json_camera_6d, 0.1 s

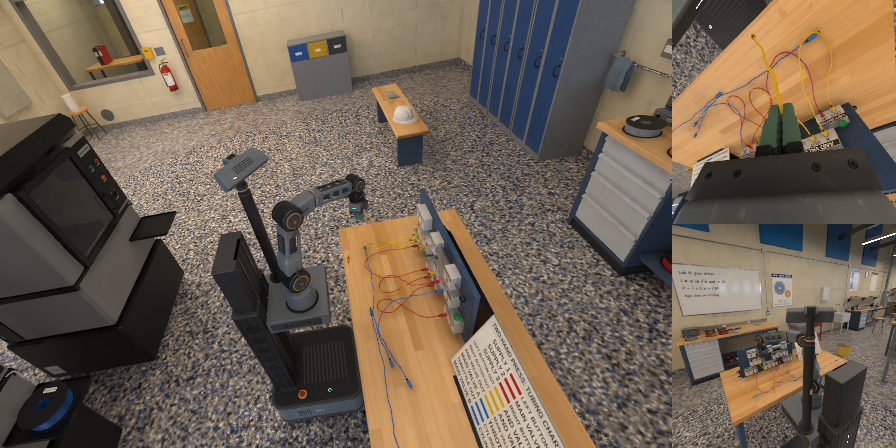R 109 -35 1561, 16 74 65, 31 -66 68, 3. Base. Camera 1327, -15 -74 -65
{"arm": {"position": [0.109, -0.035, 1.561], "rotation": [-0.936, -0.097, 0.338, 0.314, -0.662, 0.681], "gripper": 0.003}, "base": [0.000, 0.000, 0.000]}

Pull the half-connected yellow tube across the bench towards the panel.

{"arm": {"position": [0.121, -0.048, 1.571], "rotation": [-0.920, -0.128, 0.371, 0.359, -0.657, 0.663], "gripper": 0.000}, "base": [0.000, 0.000, 0.000]}
